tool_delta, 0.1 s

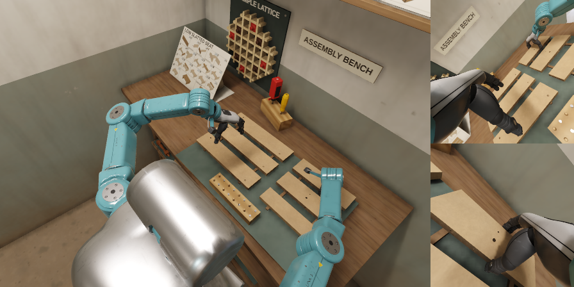R 470 930 543, 0 100 0, 76 0 65, 74, tips 15 2 125, 24 91 125, 6 91 125. L 50 711 636, 1 100 -2, -88 0 -48, 93, tips 15 7 124, 23 -100 125, 6 -101 125. Base. Camera 959, 0 77 64, 100 0 0

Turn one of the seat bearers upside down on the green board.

R501501495500500500485t502535496i499481500m500483498 L505487491499516495499t500500500m500500500 B500500500
